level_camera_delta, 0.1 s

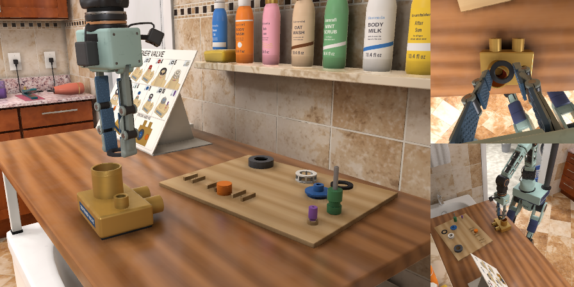R -166 168 680, 2 100 1, 74 0 -68, 42. Base. Camera 302, 0 25 97, 100 2 0

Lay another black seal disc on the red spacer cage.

R476509498500500501495 B500500500
